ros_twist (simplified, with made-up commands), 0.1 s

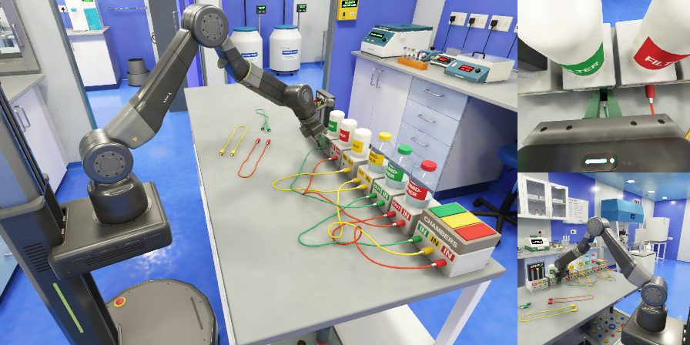R 771 -16 38, 47 -9 -88, -19 -98 0, 13. Base. Camera 125 -812 547, 37 77 -53, 90 -44 -2

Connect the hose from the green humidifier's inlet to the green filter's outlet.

twist: {linear: {x: 0.000, y: 0.000, z: 0.000}, angular: {x: 0.00, y: 0.00, z: 0.00}}
gripper: {position: 0.027}
cmd_vel: {linear: {x: 0.000, y: 0.000}, angular: {z: 0.00}}
